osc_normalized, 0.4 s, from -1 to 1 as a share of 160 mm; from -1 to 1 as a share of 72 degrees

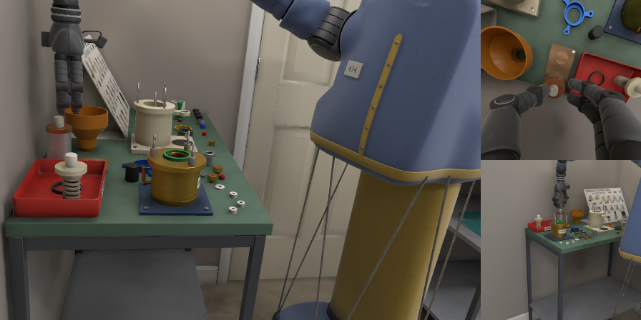R 842 -251 162, -1 0 -100, 10 99 0, 31, tips 0 -31 176, 15 23 178, -15 23 178. Camera 1015 742 400, -53 -78 -33, -85 52 13

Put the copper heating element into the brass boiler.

[0.090, -0.116, -0.029, 0.000, 0.005, -0.144, 0.66, 0.000, 0.022, -0.002, 0.000, 0.000, 0.000, 0.000, 0.001, 0.001]
